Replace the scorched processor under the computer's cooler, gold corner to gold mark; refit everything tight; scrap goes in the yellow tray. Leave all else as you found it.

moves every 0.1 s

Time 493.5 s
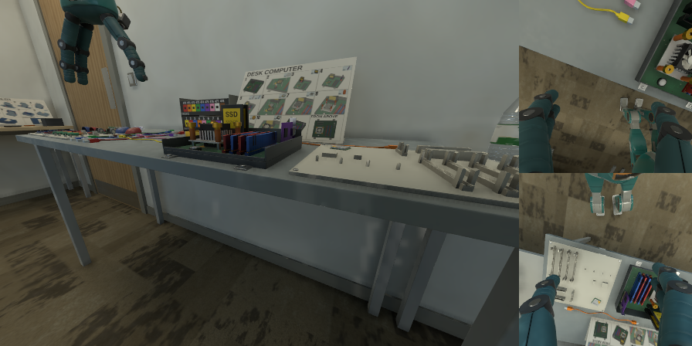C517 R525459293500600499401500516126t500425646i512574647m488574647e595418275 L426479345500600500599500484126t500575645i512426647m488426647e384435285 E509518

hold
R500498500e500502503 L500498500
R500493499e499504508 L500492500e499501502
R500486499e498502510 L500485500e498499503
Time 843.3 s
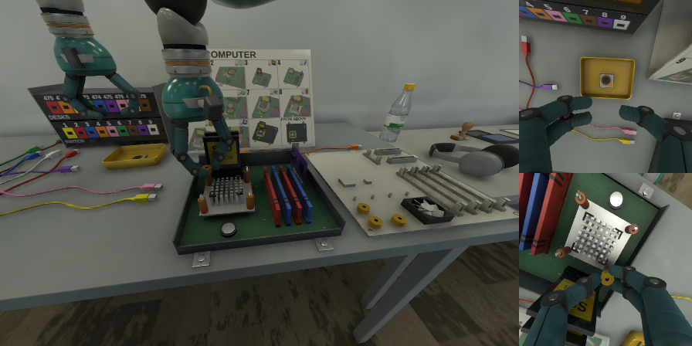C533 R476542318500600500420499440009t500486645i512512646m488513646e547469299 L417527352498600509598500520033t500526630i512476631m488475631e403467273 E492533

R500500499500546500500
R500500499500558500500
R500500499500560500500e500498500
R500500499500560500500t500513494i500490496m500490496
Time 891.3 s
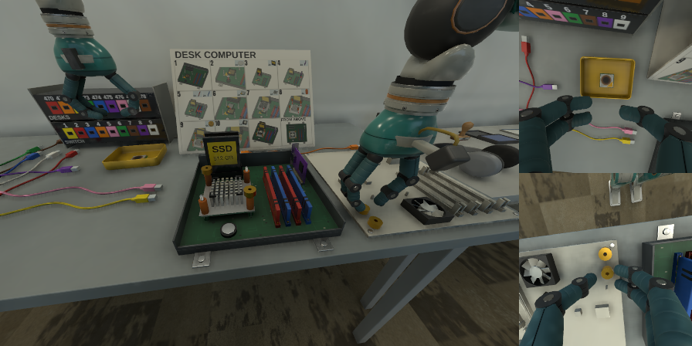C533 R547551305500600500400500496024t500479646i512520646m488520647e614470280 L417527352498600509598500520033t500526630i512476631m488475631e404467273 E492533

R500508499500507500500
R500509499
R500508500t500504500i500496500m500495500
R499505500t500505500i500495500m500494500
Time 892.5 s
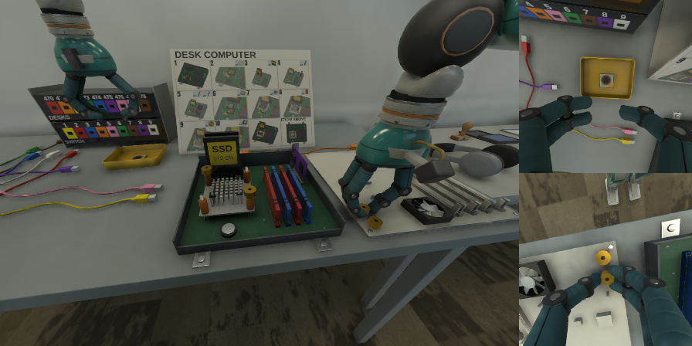C533 R547554304500600500400500500008t500487645i512512646m488512647e614473280 L417527352498600508598500520033t500526630i512476631m488475631e404467273 E492533

R500493500t500517492i500488495m500486494
R500484500i500488495m500485494
R500474500
R499468500
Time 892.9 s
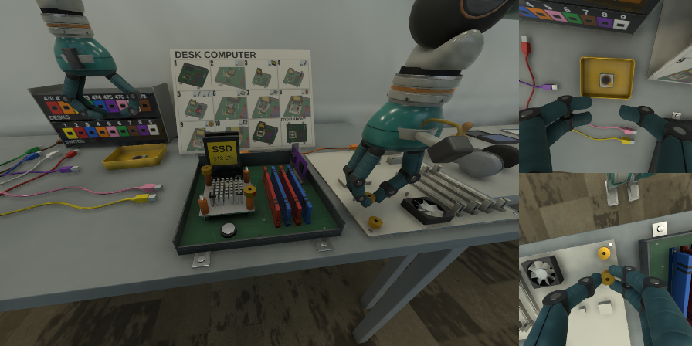C533 R547546304500600500400500500008t500488645i512512646m488512647e615469280 L417527352498600509598500520033t500526630i512476631m488475631e404467273 E492533

R493465502e497481503
R485467504500497500500e490483509
R473477508500481500500
R463489512500464500500
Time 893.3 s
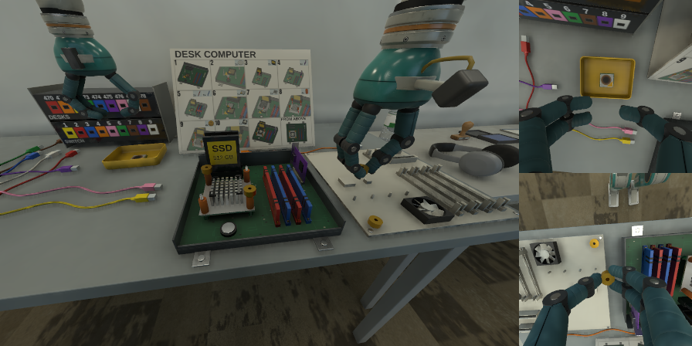C533 R539534307500600500402500481008t500488645i512512646m488512647e611463283 L417527352498600508598500520033t500526630i512476631m488475631e403467273 E492533

R454496515500456500500
R449499516500454499500
R446500516500454499500
R446500517500455500500e448503520
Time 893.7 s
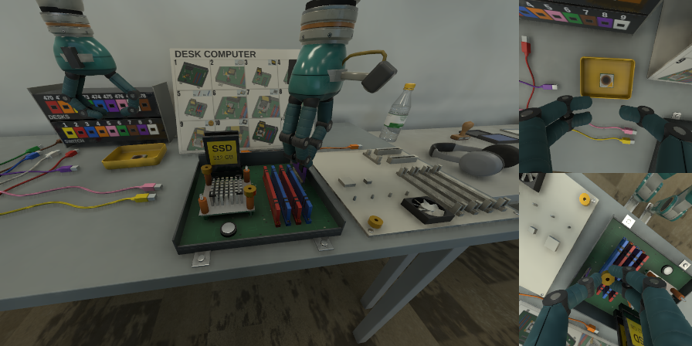C533 R520534313500600500429500430008t500488645i512512646m488512647e591466294 L417527352498600509598500520033t500526630i512476631m488475631e403467273 E492533

R449500516500455500500e450501515
R454501514501456500500e454502510
R463504511500464500500e463504507
R471506509500474500500
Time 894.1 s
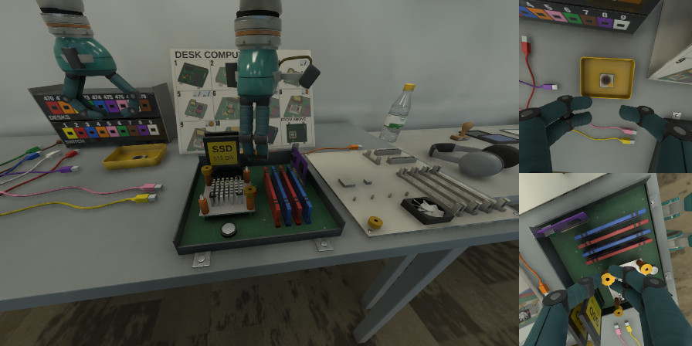C533 R500535319501600500483500402008t500488645i512512646m488512647e571468300 L417527352498600509598500520033t500526630i512476631m488475631e404467273 E492533

R481510506500486501500
R488511504501495501500
R495508502
R499503500
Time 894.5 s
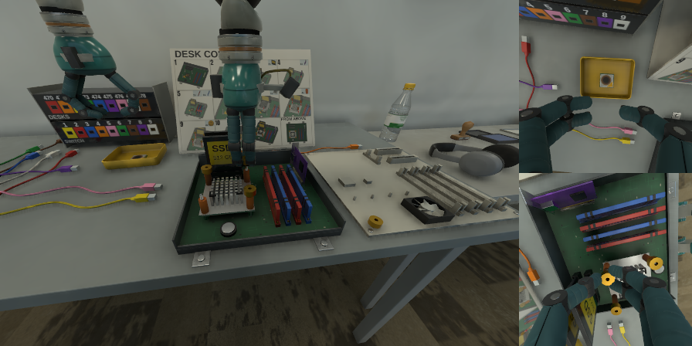C533 R494538321500600500495500400008t500488645i512512646m488512647e565470300 L417527352498600509598500520033t500526630i512476631m488475631e403467273 E492533

hold
hold
R500503500
R500506501
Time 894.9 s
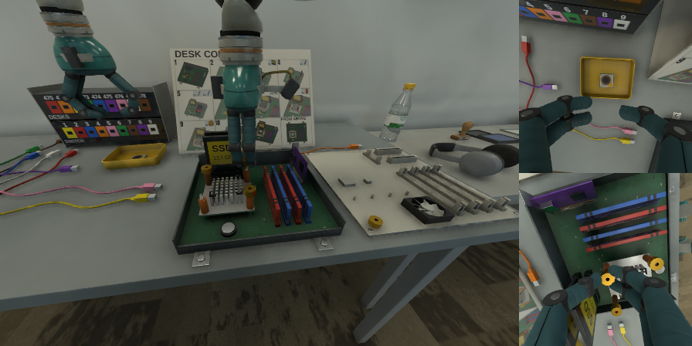C533 R494539321500600500495500400008t500488645i512512646m488512647e565470300 L417527352498600509598500520033t500526630i512476631m488475631e403467273 E492533

R500508501
R500507500500504500500
R500504500500523500500
R501501499500544500500
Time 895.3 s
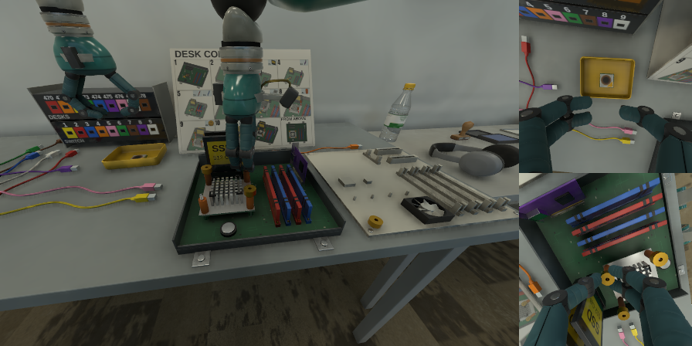C533 R494541321500600500481500402008t500487645i512512646m488512647e565472300 L417527352498600509598500520033t500526630i512476631m488475631e403467273 E492533

R501501499500554500500e502501499
R501501499500556501500
R501501499500557501500
R501501499500556500500
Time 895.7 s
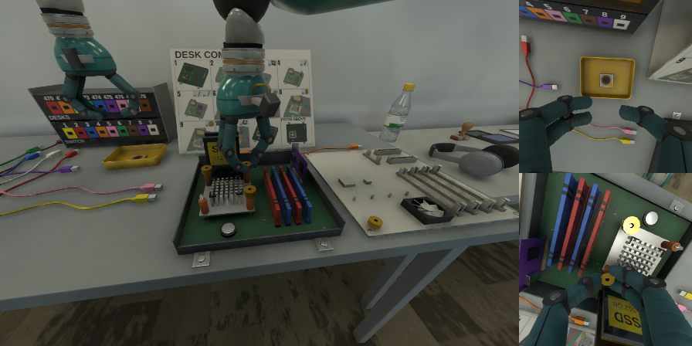C533 R495542321499600500410499456008t500487645i512512646m488512647e566473300 L417527352498600508598500520033t500526630i512476631m488475631e403467273 E492533

R500501499500556500500e499501500
R500501499500553500500
R500501499500533500500
R500501500500513500500
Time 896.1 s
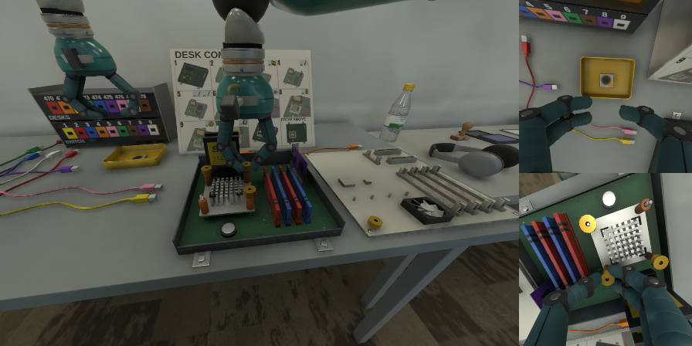C533 R495542320500600500401500514008t500487645i512512646m488512647e566474300 L417527352498600509598500520033t500526630i512476631m488475631e403467273 E492533

hold
hold
R500501500t500512495i500491497m500489496
R500501500500496499500t500504499i500497499m500496499
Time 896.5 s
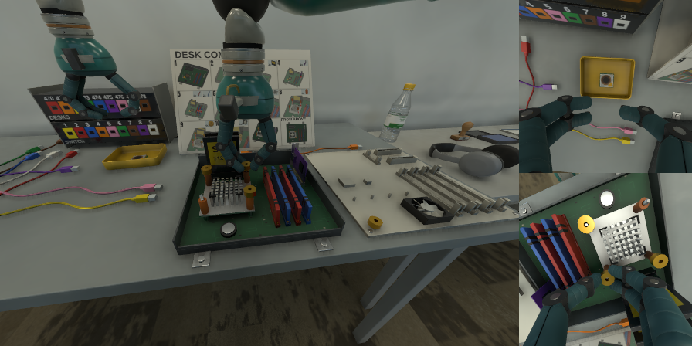C533 R495542320500600500401500516008t500487645i512512646m488512647e566474300 L417527352498600509598500520033t500526630i512476631m488475631e403467273 E492533

R500501501500476499500t500499500i500501500m500501500
R500501501500455499500t500498500i500502500m500502500
R500500501500445500500t500497500i500503500m500503500
R500500501500443500500t500497500i500504500m500505500e499495501
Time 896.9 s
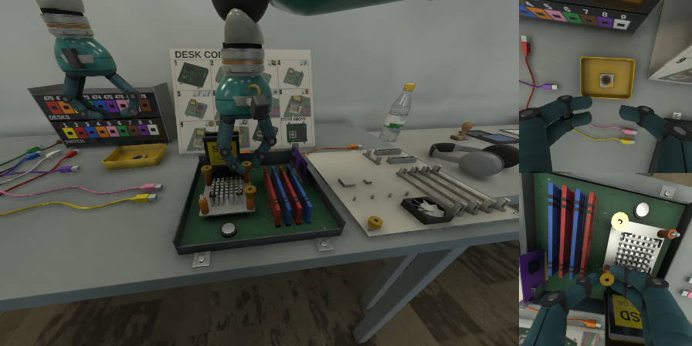C533 R495542321500600500407500463013t500484646i512515646m488514647e566474300 L417527352498600508598500520033t500526630i512476631m488475631e404467273 E492533

R500499501500443499500t500497500
R499499501500444499500m500503500
R499499500500444499500m500502500
R499500500500447500500t500505500i500496501m500495500
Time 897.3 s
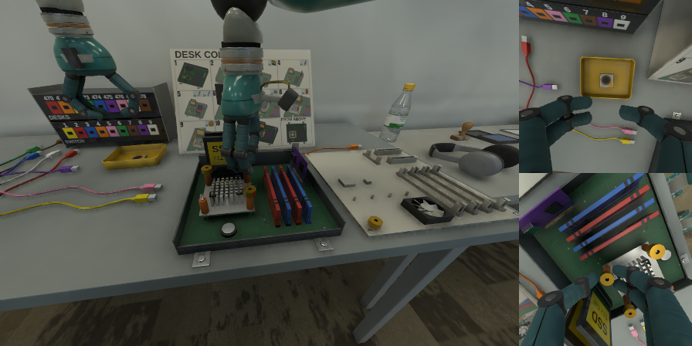C533 R494541321500600500465500406020t500481646i512518646m488518647e565473300 L417527352498600509598500520033t500526630i512476631m488475631e403467273 E492533

R499500500500466500500t500506500
Rt500506500i500495500m500494500
R500500500500498500500t500501500i500494500
R500500500500504500500t500503499i500498499m500498499
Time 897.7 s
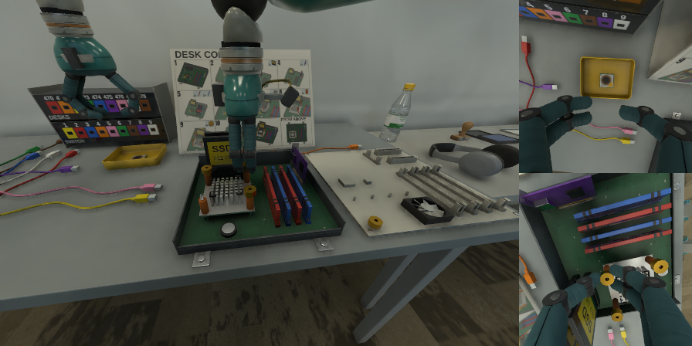C533 R494541321500600500495500400012t500485646i512514647m488514648e565472300 L417527352498600509598500520033t500526630i512476631m488475631e403467273 E492533

R500500500500523500500t500509496i500494497m500493497e500497500
R501500500500544500500t500515493i500490495m500489495
R501500500500555501500t500514494i500491496
R501500499500556501500
